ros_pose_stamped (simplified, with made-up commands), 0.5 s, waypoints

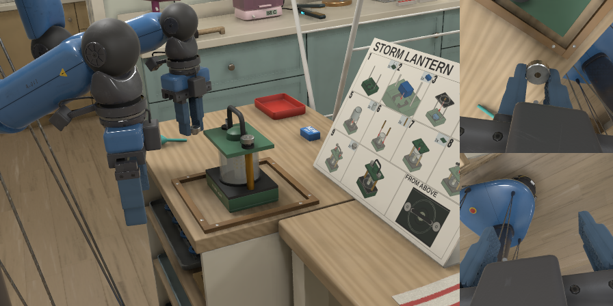R 312 -334 160, 1 0 -100, 0 -100 0, 94. L 401 55 115, 0 0 -100, -80 -60 0, 24. Base. Camera 404 -1068 539, 6 91 -40, 99 -10 -8
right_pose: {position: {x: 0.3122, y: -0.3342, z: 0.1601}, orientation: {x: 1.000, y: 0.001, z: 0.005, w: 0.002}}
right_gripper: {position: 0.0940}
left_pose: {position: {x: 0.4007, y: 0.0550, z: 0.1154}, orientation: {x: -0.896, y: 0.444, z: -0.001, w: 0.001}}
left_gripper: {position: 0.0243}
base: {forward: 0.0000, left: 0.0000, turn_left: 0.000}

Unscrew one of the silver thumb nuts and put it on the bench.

right_pose: {position: {x: 0.3119, y: -0.3339, z: 0.1603}, orientation: {x: 1.000, y: 0.001, z: 0.005, w: 0.002}}
left_pose: {position: {x: 0.3553, y: 0.0879, z: 0.0408}, orientation: {x: -0.809, y: 0.588, z: 0.000, w: 0.000}}
left_gripper: {position: 0.0148}
base: {forward: 0.0000, left: -0.0001, turn_left: 0.000}
